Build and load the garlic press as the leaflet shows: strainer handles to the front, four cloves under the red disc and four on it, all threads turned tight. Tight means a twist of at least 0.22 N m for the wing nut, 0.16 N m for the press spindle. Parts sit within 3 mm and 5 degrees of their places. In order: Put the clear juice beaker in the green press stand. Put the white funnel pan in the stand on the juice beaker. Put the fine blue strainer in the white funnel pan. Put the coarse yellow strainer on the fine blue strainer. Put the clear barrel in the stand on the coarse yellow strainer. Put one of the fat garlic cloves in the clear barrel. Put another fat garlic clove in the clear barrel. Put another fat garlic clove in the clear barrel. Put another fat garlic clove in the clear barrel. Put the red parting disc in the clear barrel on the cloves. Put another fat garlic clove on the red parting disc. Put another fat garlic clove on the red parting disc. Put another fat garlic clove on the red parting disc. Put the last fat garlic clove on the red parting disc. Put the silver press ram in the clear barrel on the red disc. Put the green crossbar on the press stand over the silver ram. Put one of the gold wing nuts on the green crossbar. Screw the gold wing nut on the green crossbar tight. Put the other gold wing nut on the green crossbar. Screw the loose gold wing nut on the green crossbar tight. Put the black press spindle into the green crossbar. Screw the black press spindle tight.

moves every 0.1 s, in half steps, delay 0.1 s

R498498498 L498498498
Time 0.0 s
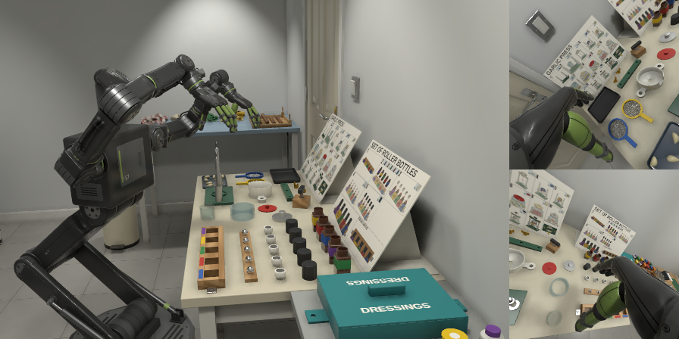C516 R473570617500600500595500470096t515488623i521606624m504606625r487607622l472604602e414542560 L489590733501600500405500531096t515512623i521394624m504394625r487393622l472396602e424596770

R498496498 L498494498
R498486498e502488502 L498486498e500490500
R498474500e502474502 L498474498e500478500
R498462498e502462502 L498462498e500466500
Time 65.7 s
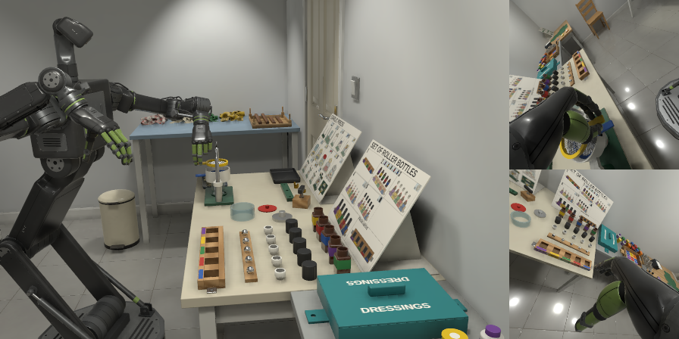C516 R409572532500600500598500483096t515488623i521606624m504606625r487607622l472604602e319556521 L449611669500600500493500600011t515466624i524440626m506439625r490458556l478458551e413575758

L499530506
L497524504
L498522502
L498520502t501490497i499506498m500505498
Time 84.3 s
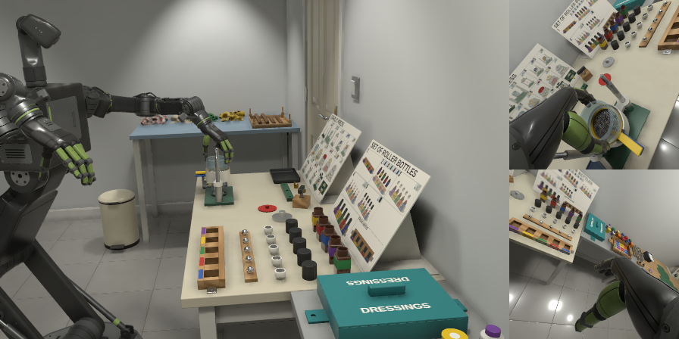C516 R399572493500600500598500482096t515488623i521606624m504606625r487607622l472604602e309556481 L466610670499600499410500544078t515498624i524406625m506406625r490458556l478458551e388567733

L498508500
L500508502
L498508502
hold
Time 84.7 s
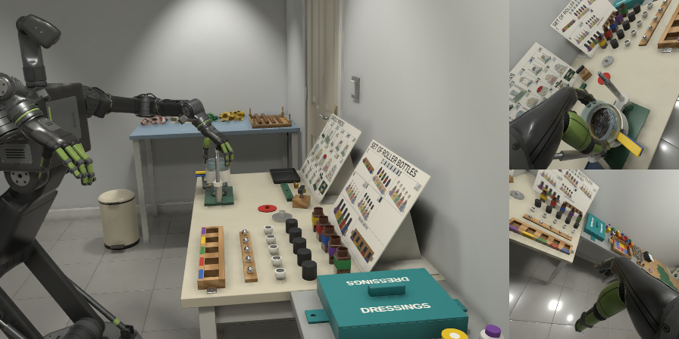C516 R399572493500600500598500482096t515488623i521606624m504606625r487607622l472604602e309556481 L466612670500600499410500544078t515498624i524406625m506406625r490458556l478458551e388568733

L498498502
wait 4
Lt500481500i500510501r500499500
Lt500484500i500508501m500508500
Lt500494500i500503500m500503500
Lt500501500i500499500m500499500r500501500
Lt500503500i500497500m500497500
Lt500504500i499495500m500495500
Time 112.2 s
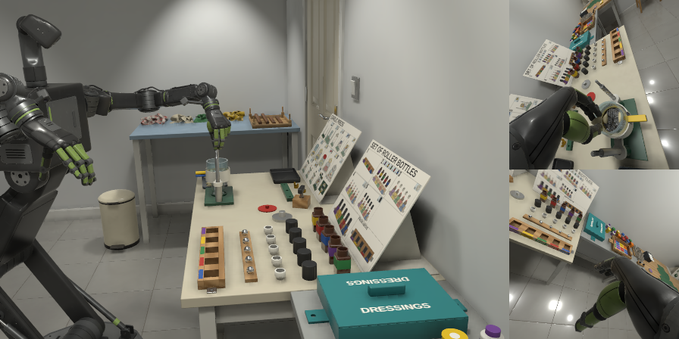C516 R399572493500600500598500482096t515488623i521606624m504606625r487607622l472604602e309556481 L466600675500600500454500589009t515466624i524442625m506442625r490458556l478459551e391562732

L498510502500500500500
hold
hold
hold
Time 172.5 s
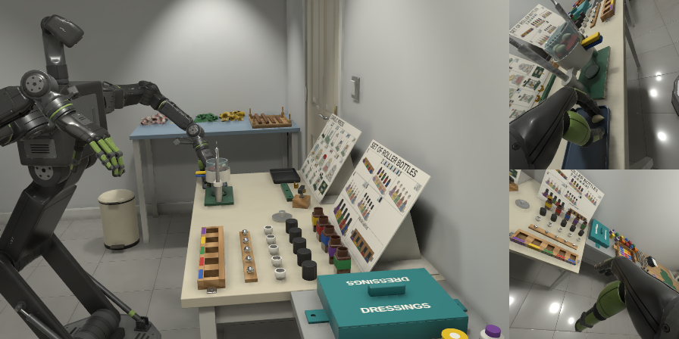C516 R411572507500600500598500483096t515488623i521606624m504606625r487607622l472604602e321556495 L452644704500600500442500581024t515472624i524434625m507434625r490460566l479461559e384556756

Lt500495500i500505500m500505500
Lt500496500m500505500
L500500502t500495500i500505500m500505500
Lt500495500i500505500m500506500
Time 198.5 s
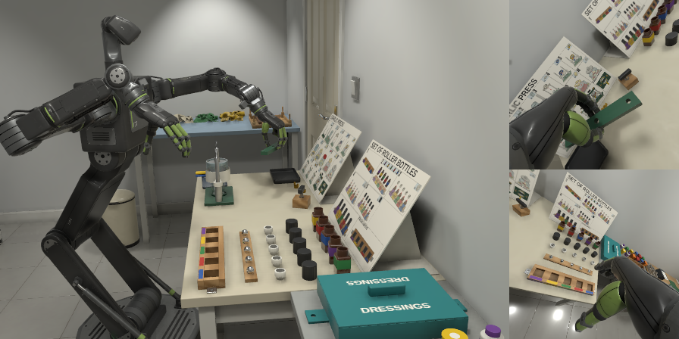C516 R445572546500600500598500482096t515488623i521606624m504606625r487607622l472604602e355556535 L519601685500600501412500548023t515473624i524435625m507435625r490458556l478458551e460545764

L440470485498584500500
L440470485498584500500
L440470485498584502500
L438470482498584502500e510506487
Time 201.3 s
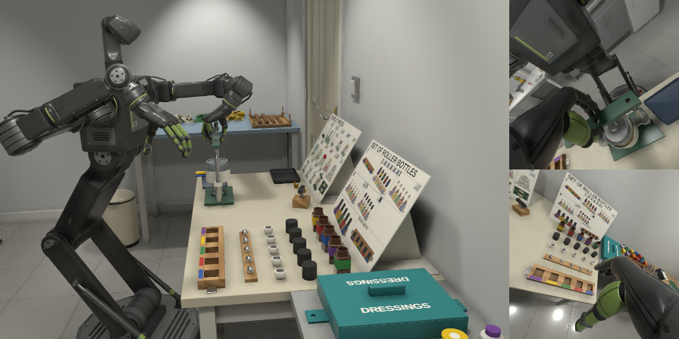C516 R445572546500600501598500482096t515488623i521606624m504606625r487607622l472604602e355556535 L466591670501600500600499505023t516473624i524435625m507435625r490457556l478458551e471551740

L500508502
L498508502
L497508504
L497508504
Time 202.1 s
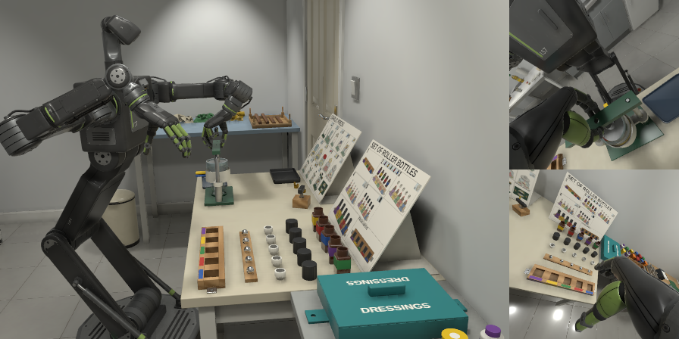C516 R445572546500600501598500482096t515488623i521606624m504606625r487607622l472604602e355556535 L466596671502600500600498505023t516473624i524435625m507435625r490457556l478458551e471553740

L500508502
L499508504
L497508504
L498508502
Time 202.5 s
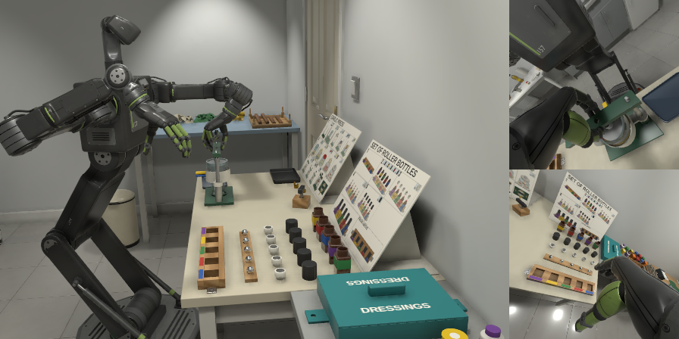C516 R445572546500600501598500482096t515488623i521606624m504606625r487607622l472604602e355556535 L466599670502600500600498505023t516473624i524435625m507435625r490457556l478458551e471555740

L498508502
L498508502
L497506504
L498496502
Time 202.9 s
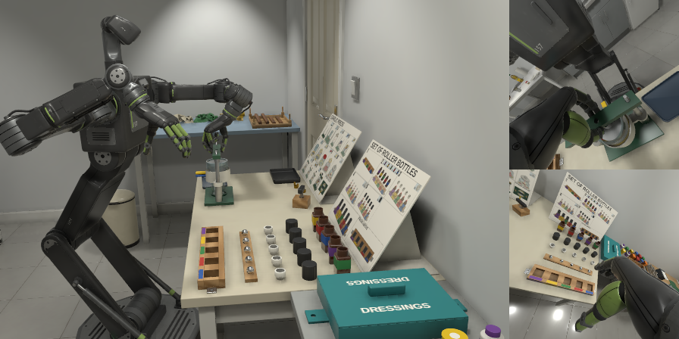C516 R445572546500600501598500482096t515488623i521606624m504606625r487607622l472604602e355556535 L466600670502600500600498505023t515473624i524436625m507436625r490457556l478458551e471556740

L499496504
hold
hold
L498498502
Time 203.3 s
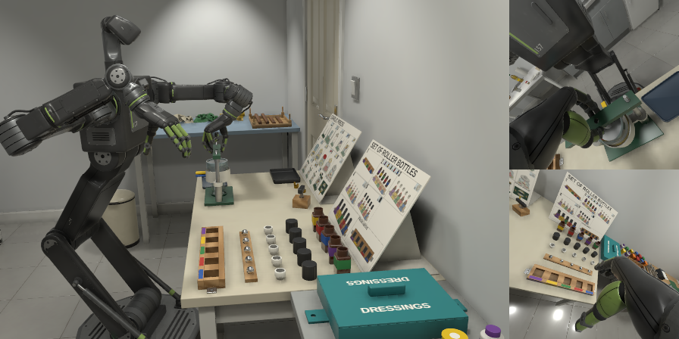C516 R445572546500600501598500482096t515488623i521606624m504606625r487607622l472604602e355556535 L466600671502600500600498505023t515473624i524436625m507436625r490457556l478458551e471556740

hold
Lt500485496i499507498m499507498
Lt500496499i500502499m500502499
Lt500501500i500499500m500499500
Lt500503500i500497500m500497500
L497500504t500505500i500494500m500494500
Lt500507500i500492500m500492500r500500503l500501501
Lt500504500i500495500m500494500r500501504l501502505
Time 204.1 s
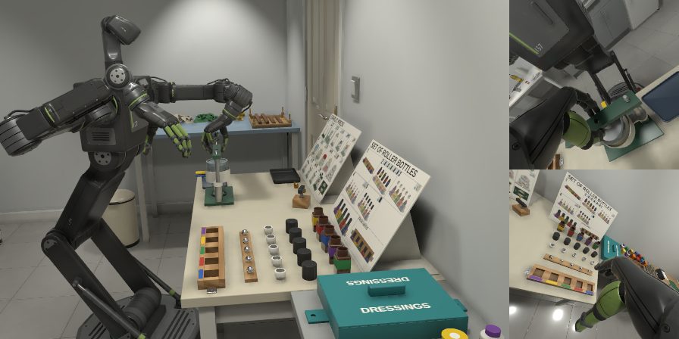C516 R445572546500600501598500482096t515488623i521606624m504606625r487607622l472604602e355556535 L466600671502600500600498505032t515478624i524431625m507431625r490457556l478458551e471556740

L500498502t500501500r500502507
L500490502r500501504l500501503
L500464502r500500503l501501503
L505442505500490500500t500495500i500505500m500505500r500501504l500500504
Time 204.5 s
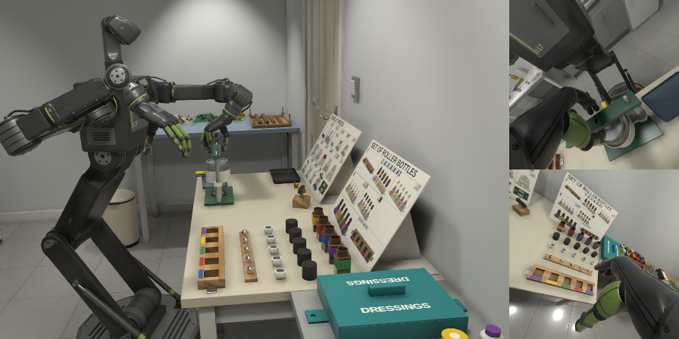C516 R445572546500600501598500482096t515488623i521606624m504606625r487607622l472604602e355556535 L466599671502600500600498505039t515480624i524427625m507426625r490459562l478461556e471556740

L526448512500462500500
L547468521500436500500i500505500m500505500l500500502e482484550
L559496527500424500500t500497500i500504500m500504500e478494561
L563518528500420500500t499497500i500502500e474502563
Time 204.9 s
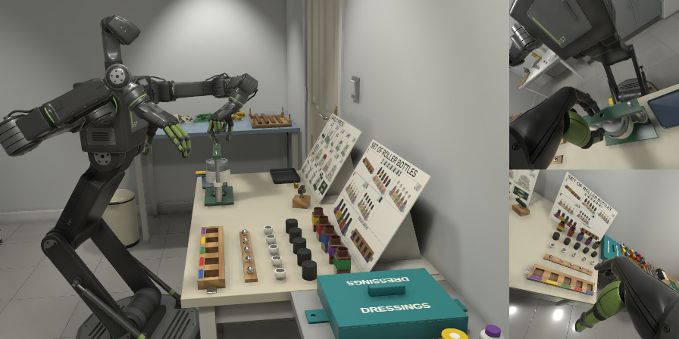C516 R445572546500600501598500482096t515488623i521606624m504606625r487607622l472604602e355556535 L473590673502600500593498537029t516475624i524432625m507431625r490460566l479461559e470551746

L563526526500418500500t500496499i500502499m500503499r500500499
L561526526500416500500t500498500i500501500m500501500r499500500
L561526526502418498500t500495499i500503499m499503499r500500499l500500499
L561526527502418498500t500501500i500499500m499500500r500500501l501500500e473500544
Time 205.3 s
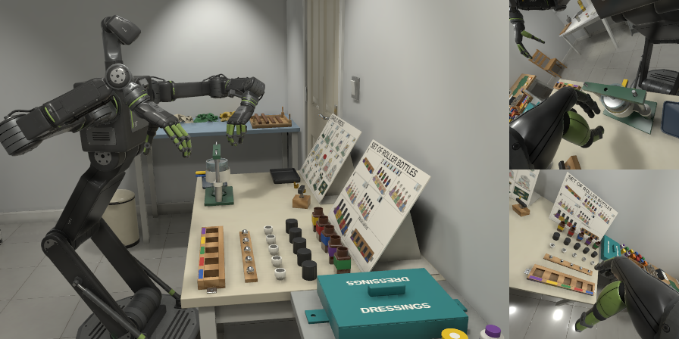C516 R445572546500600500598500482096t515488623i521606624m504606625r487607622l472604602e355556535 L487596678501600502553498585023t515472624i524435625m507434625r490460566l479461559e464553758

L561526526500418498500t500495499i499502500m500503499r500500499l500500499e474494540
L561526526498418498500t500502501i500498501m500498501r500500501l500500501
L559526525500418498500
L559526527500418498500
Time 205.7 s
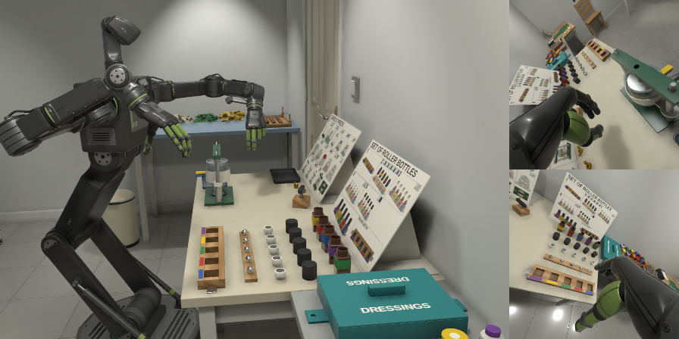C516 R445572546500600501598500482096t515488623i521606624m504606625r487607622l472604602e355556535 L501602683500600502494498600020t515470624i523435625m506435625r490460566l478461559e458552767

L559524525500418498500
L557524523500418498500
L559526523500418498500
L559528523500418498500e515496482
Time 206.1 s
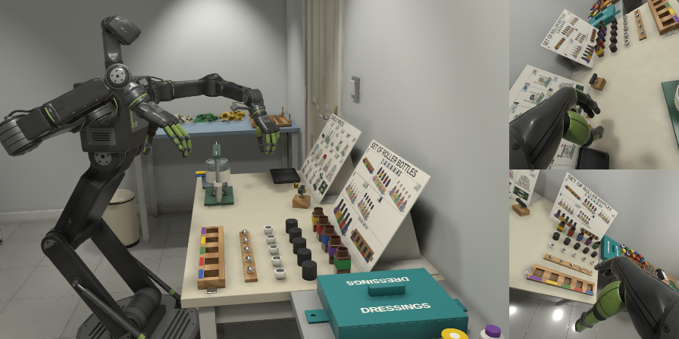C516 R445572546500600500598500482096t515488623i521606624m504606625r487607622l472604602e355556535 L514607688499600502437498577023t515472624i524434625m506434626r490460567l478461560e456552770

L559528523500418498500e522498473
L559526523502418498500
L559526523502418498500
L559526523502418498500
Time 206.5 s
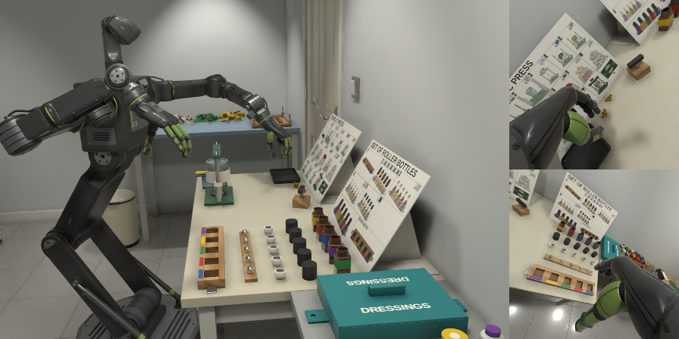C516 R445572546500600500598500482096t515488623i521606624m504606625r487607622l472604602e355556535 L527613693498600500403498526023t515472624i524434625m506434626r490460567l478461560e460552764

L559530523502416498500
L555534523502424498500e536518427
L536542516502448498500
L517544509502474498500
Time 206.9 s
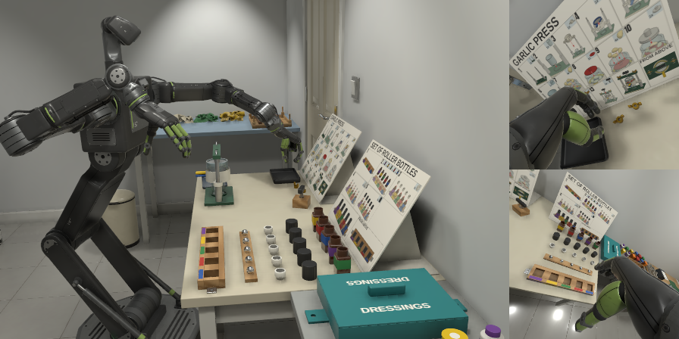C516 R445572546500600500598500482096t515488623i521606624m504606625r487607622l472604602e355556535 L540621698499600499405499469023t515472624i524434625m506434626r490460567l478461560e467556751

L503528505502490498500
hold
hold
hold
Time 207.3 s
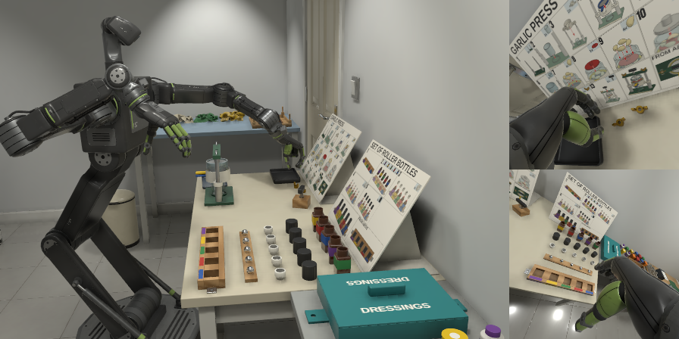C516 R445572546500600500598500482096t515488623i521606624m504606625r487607622l472604602e355556535 L542626698500600500407500462023t515472624i524434625m506434626r490460567l478461560e469560747

L498498500
hold
hold
hold
L504518488
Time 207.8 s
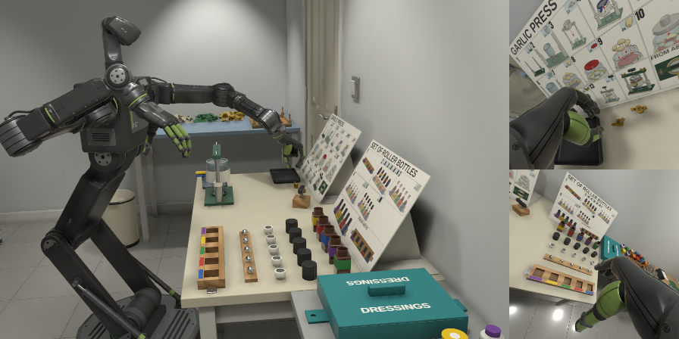C516 R445572546500600501598500482096t515488623i521606624m504606625r487607622l472604602e355556535 L541626698500600500407500462023t515472624i524434625m506434626r490460567l478461560e469560747

L508538477
L508548475500498500500
L505546481
L502544490
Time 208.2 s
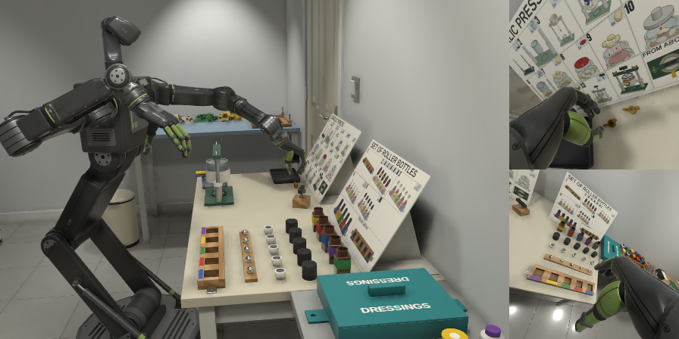C516 R445572546500600500598500482096t515488623i521606624m504606625r487607622l472604602e355556535 L543633694499600500408499462023t515472624i524434625m506434626r490460567l478461560e470564741

L498540498
L497536504e498516488
L498530502t500495500i500505500m500506500e500508486
L498518502e499508492
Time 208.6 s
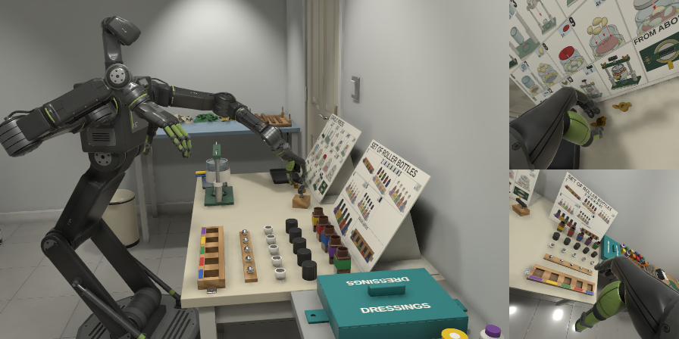C516 R445572546500600500598500482096t515488623i521606624m504606625r487607622l472604602e355556535 L543642692499600500408499461023t515472624i524434625m506434626r490460567l478461560e470569737

L500508502t500495500i500506500m500506500
Lt500496500i500506500m500506500
Lt500501500i500506500m500501500
Lt500499499i500502499m500502499
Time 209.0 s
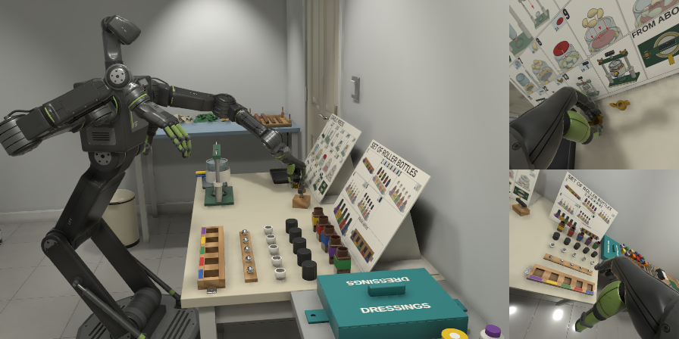C516 R445572546500600501598500482096t515488623i521606624m504606625r487607622l472604602e355556535 L544645692500600500408500461013t515468625i524440626m506440626r490460567l478461560e470570736

Lt500493498i499502499m500503498r500500499l501500499
Lt501486496i499503498m500505497r500500497l501500497
Lt501488497m500505498
Li499504499r500500497l501500497
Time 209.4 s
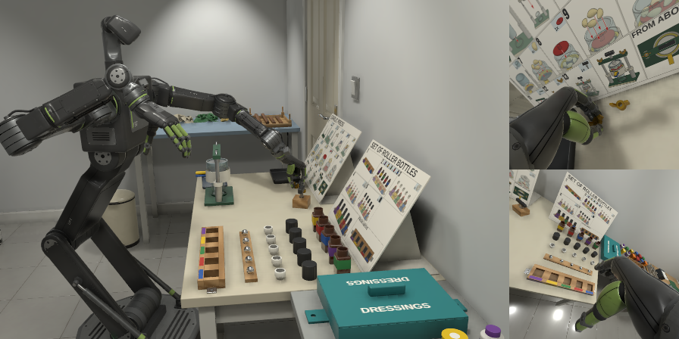C516 R445572546500600501598500482096t515488623i521606624m504606625r487607622l472604602e355556535 L544645692500600500408500461011t515467624i524442625m506441625r490460565l479461559e470570736

L497498504r500500497l501500497
Lr500500497
L498494502i499505498r500500497l500500498
L498468502r500500497l500500498
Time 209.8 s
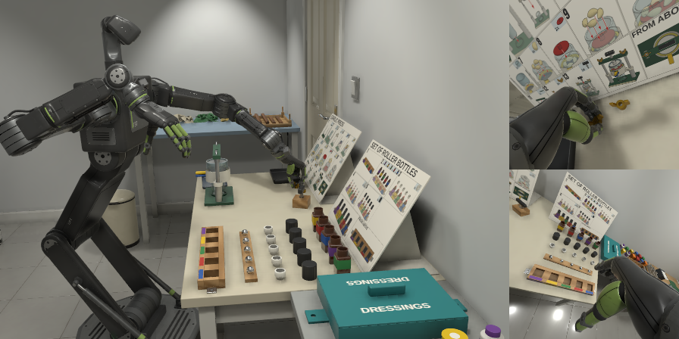C516 R445572546500600501598500482096t515488623i521606624m504606625r487607622l472604602e355556535 L544645692500600500408500461010t515466624i524441626m506440626r490460561l479461555e470570736

L494436499500504500500
L479410489500514500500r500499497l500499498
L459400478498526500500e495446546
L432406465498542500500e490442553
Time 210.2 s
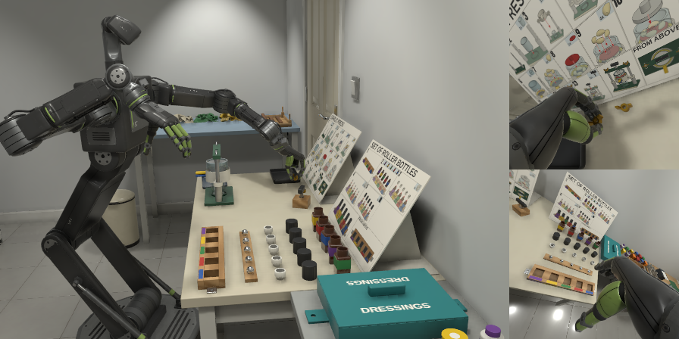C516 R445572546500600501598500482096t515488623i521606624m504606625r487607622l472604602e355556535 L542633691500600500406500466010t515466624i524442625m506441626r490460558l479461553e470564741

L410420454500556502500t501488496m500507497r499499499l500499499
L397432446500562502500t501487496i499506498m500508497
L393434443498566502500t501486496r500499499l500499499
L391438443498568502500r500498499l500499499
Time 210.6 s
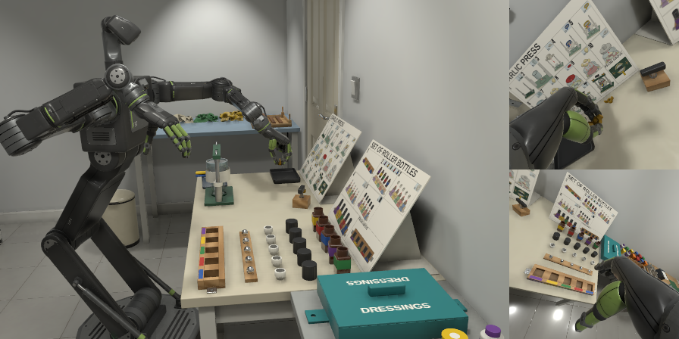C516 R445572546500600501598500482096t515488623i521606624m504606625r487607622l472604602e354556535 L524615682501600500400501502010t515466624i524442625m506441626r490459557l478459551e467554753

L389438443498568502500m499508496e486464524
L389438443498568502500
L391438443500568502500
L392436441498568502500
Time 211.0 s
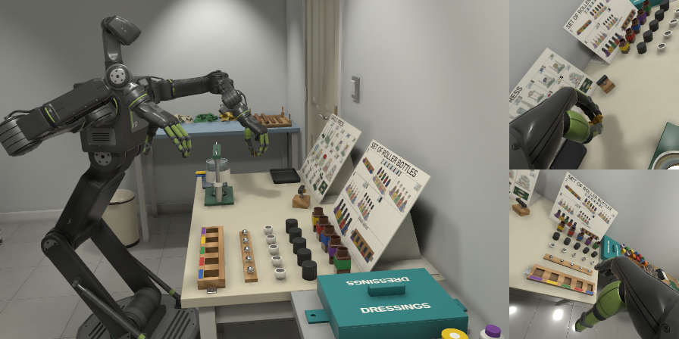C516 R445572546500600501598500482096t515488623i521606624m504606625r487607622l472604602e355556535 L500602670501600500414500550009t516466624i524442625m506441625r490457556l478458551e464547758

L392436441498568502500
L393438443498566502500
L401448448498560502500e510472471
L429484463498544502500
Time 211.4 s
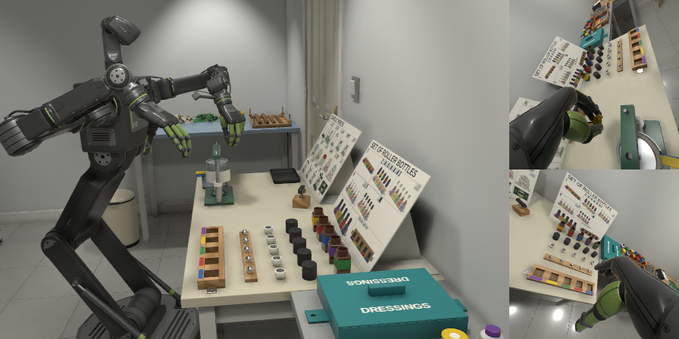C516 R445572546500600501598500482096t515488623i521606624m504606625r487607622l472604602e355556535 L477590658501600501448500586009t516466624i524442625m506441625r490457556l478458551e464541756

L459516479498526502500
L483522495
Lt500491497i499503499m500506498
hold
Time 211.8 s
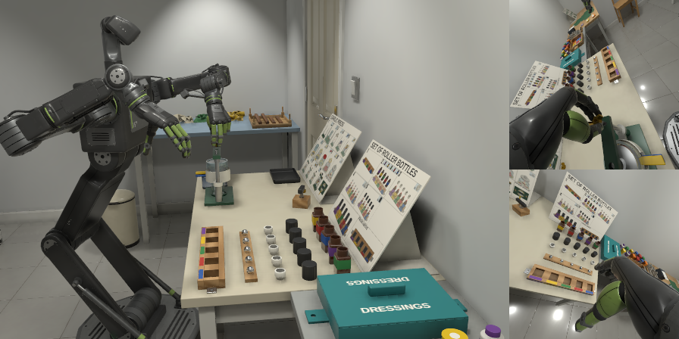C516 R445572546500600501598500482096t515488623i521606624m504606625r487607622l472604602e355556535 L467590652500600500468500595009t516466624i524442625m506441625r490457556l478458551e466541753

hold
hold
L498502502
L498508502
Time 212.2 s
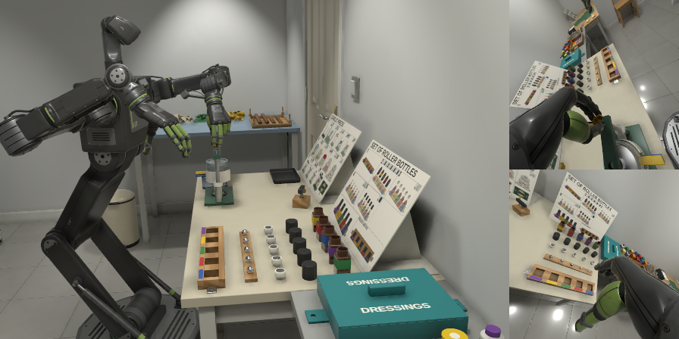C516 R445572546500600500598500482096t515488623i521606624m504606625r487607622l472604602e355556535 L467590652500600500468500595010t516466624i524442625m506441626r490457556l478458551e466541753

L497510504
L495510503
L497510504
L498510502
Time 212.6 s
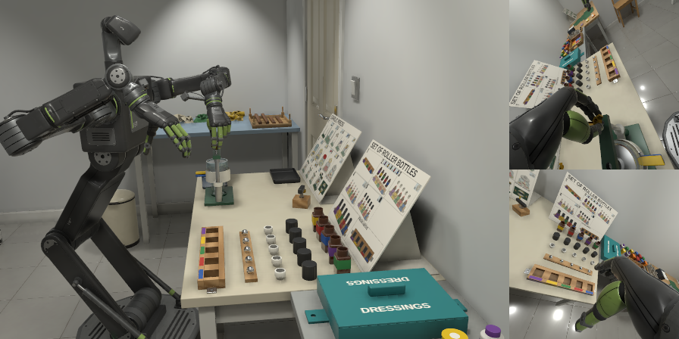C516 R445572546500600501598500482096t515488623i521606624m504606625r487607622l472604602e355556535 L467593652500600500468500595010t516466624i524442625m506441626r490457556l478458551e466542753

L498510502
L498512502
L497510504
L499508504
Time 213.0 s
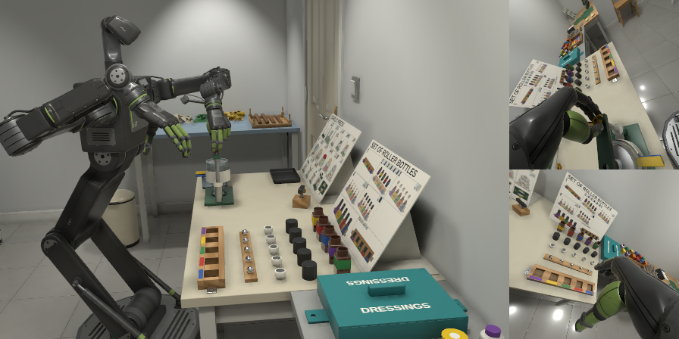C516 R445572546500600501598500482096t515488623i521606624m504606625r487607622l472604602e355556535 L467595652500600500468500595010t516466624i524442625m506441626r490457556l478458551e466544752

L497504504
L497502504502500500500t499490497i499505499m500507497
Lt499488496
Lt500487496i499506498m500509496
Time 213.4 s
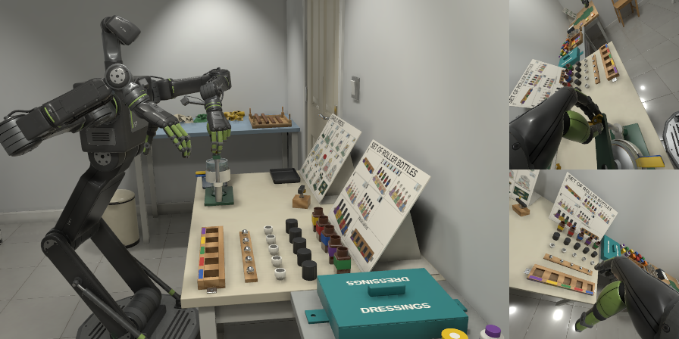C516 R445572546500600500598500482096t515488623i521606624m504606625r487607622l472604602e355556535 L467596652500600500468500595010t515466624i524442625m506440626r490457556l478458551e467544752

L500498502500500500500
Lm500508496
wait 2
Lt499489496i499504498m499507497
Lt500495499i500502500m500503499
Lt500501500i500499500m500499500
Lt500503500i500497500m500497500
Lt500504500i500495500m500495500
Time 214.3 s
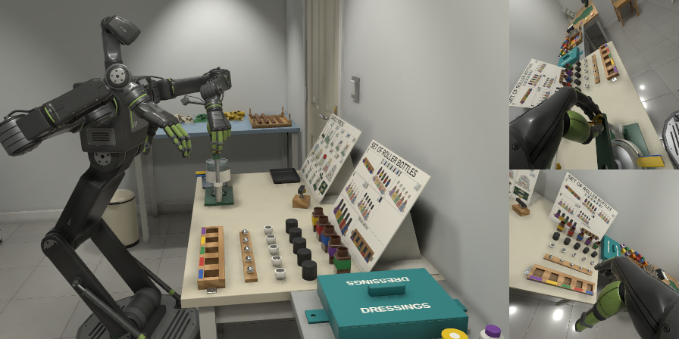C516 R445572546500600501598500482096t515488623i521606624m504606625r487607622l472604602e355556535 L467596652500600500468500595012t516467624i524441625m506440625r490457556l478458551e467544752

hold
Li500497500r500501501l500501501
Li500498500r500501502l501503503
L497496504r500502506l500501504
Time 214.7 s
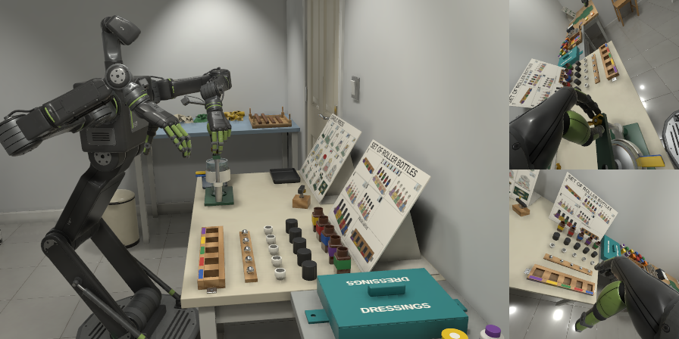C516 R445572546500600501598500482096t515488623i521606624m504606625r487607622l472604602e355556535 L467596652500600500468500595020t515471624i524437625m506435625r490458556l478459551e467544752

L497476504r500501504l500501503
L499450508l501500505
L506452539r500502503l501501504
L514472579r500502503l501500504
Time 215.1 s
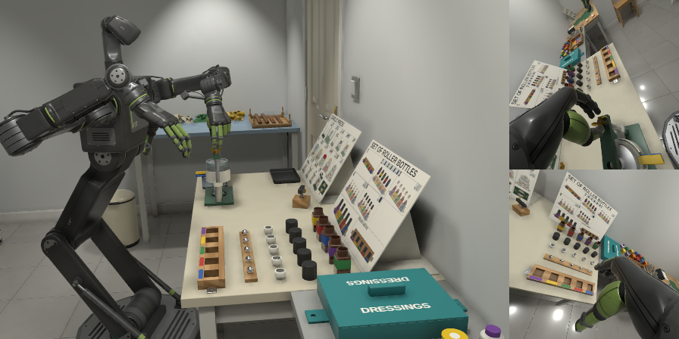C516 R445572546500600501598500482096t515488623i521606624m504606625r487607622l472604602e355556535 L467590653500600500468500595021t515471624i524436625m506435625r490459561l479461556e466542753

L515490587498500500500r500501503l500500502
L511496573r500500502
L506498541l500500501
Lr500499501
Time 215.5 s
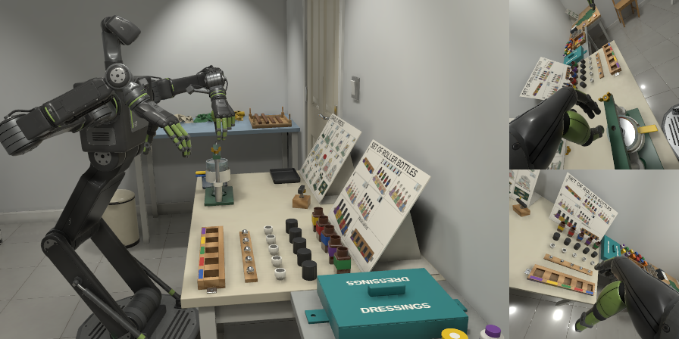C516 R445572547500600500598500482096t515488623i521606624m504606625r487607622l472604602e355556535 L470588670500600499468501595021t515471624i524436625m506435625r490461565l479461559e457543768

Lr500499501
hold
hold
Lt509496500i501491501m500497501r500500501
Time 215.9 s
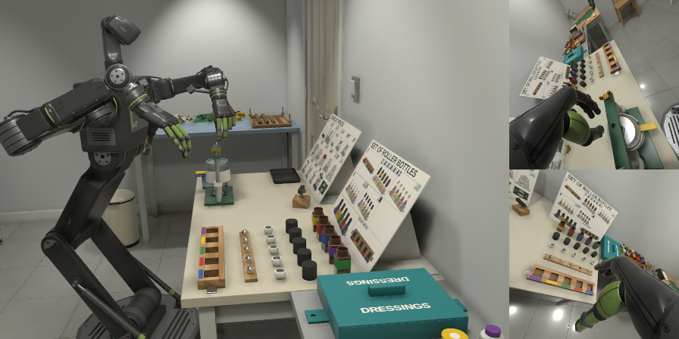C516 R445572546500600501598500482096t515488623i521606624m504606625r487607622l472604602e355556535 L470588670500600500468500595021t515471624i524436625m506435625r490460566l479461560e456544769

Lt534481494i502470500m500483504r500502510l500500502
Lt548463480i502445490m500449501r497481544l498496524
Lt540448464i501438476m499424482r493432551l489467543
Lt509443456i500455475m498433472r493400521l485429531
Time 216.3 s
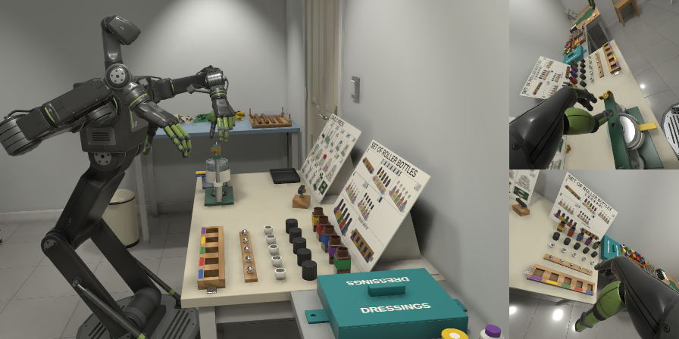C516 R445572546500600500598500482096t515488623i521606624m504606625r487607622l472604602e355556535 L470588670500600500468500595035t558446614i526393622m506400630r489455597l476462575e456544769

Lt491458465i500478484r495419492l485425504
Lt491480484i500491492m499491493r499462482l488453486
Lt493494497i501499499m500506506r500490492l497484489
Lt496506509i502509508m500541522r501513509l498499498
